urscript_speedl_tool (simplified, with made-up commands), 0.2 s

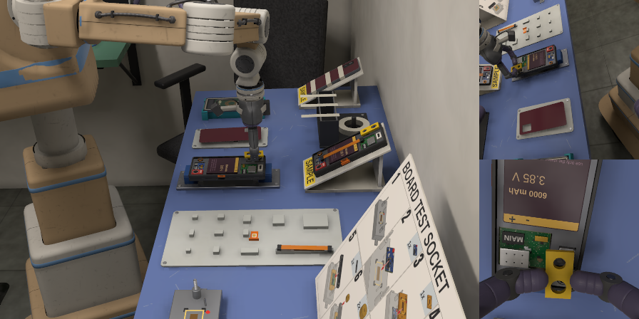R -14 745 1264, 0 100 0, -4 0 100, 16, tips 0 -17 130, 0 16 130. L -236 499 1537, 17 67 -73, -93 35 11, 126, tips 0 75 146, 0 -74 147. Base. Camera 800, -3 51 86, 100 6 0

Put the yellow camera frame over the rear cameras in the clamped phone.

right: speedl(in_tool([0.002, 0.026, 0.013, 0.03, -0.03, 0.28]), a=5)
right: rq_move(252)
right: set_thumb([0.000, 0.000, 0.000])
right: set_index([0.000, 0.000, 0.000])
left: speedl(in_tool([0.000, 0.000, 0.000, 0.00, 0.00, 0.00]), a=5)
left: rq_move(0)
left: set_thumb([0.000, 0.000, 0.000])
left: set_index([0.000, 0.000, 0.000])
set_base([0.000, 0.000, 0.00])
